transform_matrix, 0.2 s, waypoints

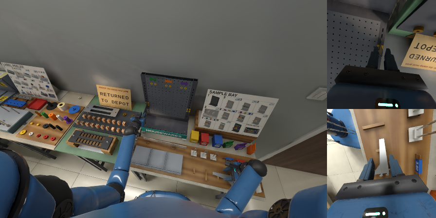R 300 -366 71, 3 26 -97, 99 -12 0, 43. L 643 203 169, 90 -11 -43, 12 99 0, 20. Base. Camera 106 6 925, 62 5 -78, 8 -100 0
right matrix: 0.119 0.992 0.032 0.300 0.958 -0.124 0.259 -0.366 0.261 0.000 -0.965 0.071; gripper: 0.043
left matrix: -0.427 0.120 0.896 0.643 0.055 0.993 -0.107 0.203 -0.902 0.003 -0.431 0.169; gripper: 0.020
base: 0.000 0.000 0.000

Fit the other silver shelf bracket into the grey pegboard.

right matrix: 0.124 0.992 0.033 0.302 0.958 -0.128 0.258 -0.367 0.261 0.000 -0.965 0.056
left matrix: -0.428 0.120 0.896 0.643 0.054 0.993 -0.107 0.204 -0.902 0.003 -0.431 0.169
